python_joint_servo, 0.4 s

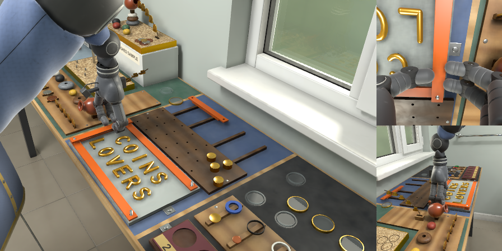R joints 134 -2 -98 117 -57 34 94, 434 249 15, -2 3 -100, -54 84 4, 14, tips 0 -19 159, 15 18 160, -15 18 160. Torso joints 337. Base. Camera 596 -680 623, 6 83 -55, 100 -6 2
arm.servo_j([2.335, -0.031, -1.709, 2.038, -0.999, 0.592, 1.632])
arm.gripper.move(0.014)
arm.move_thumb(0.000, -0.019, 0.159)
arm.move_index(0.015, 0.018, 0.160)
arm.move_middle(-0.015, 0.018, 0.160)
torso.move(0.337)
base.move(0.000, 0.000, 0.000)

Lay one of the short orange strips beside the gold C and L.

arm.servo_j([2.352, -0.064, -1.718, 2.027, -1.021, 0.598, 1.630])
arm.gripper.move(0.000)
arm.move_thumb(0.000, -0.006, 0.151)
arm.move_index(0.015, 0.008, 0.156)
arm.move_middle(-0.015, 0.007, 0.155)
